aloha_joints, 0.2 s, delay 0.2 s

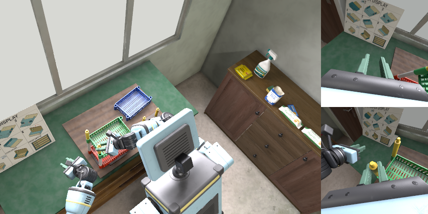R joints 116 -8 -65 91 -128 80 46, 491 215 1144, 53 56 -64, 73 -68 1, 17. L joints 111 75 -77 127 43 -75 -110, 554 387 1054, 79 20 -57, 25 -97 -1, 30. Torso joints 407. Base. Camera -17 516 2545, 31 -44 -84, -64 -75 16
[1.940, 1.310, -1.345, 2.215, 0.744, -1.312, -1.924, 0.27, 2.023, -0.131, -1.138, 1.584, -2.237, 1.403, 0.797, 0.16, 0.407, 0.000, 0.000, 0.000]

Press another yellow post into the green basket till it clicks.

[1.940, 1.309, -1.345, 2.214, 0.744, -1.312, -1.924, 0.27, 2.014, -0.123, -1.142, 1.596, -2.240, 1.400, 0.798, 0.00, 0.407, 0.000, 0.000, 0.000]
